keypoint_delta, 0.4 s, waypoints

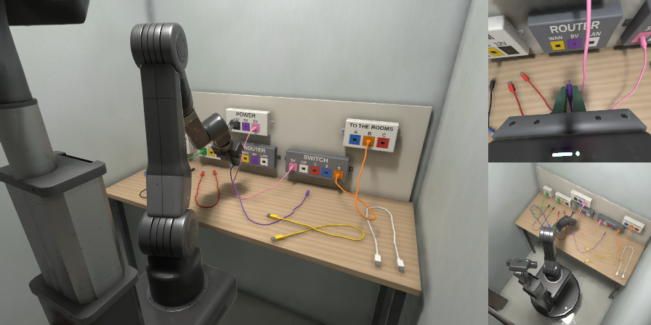R -45 433 1020, 26 81 52, 89 0 -46, 10. Base. Camera 555, -1 39 92, 100 2 0

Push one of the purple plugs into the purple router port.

R552526559512498497494498507 B500500500
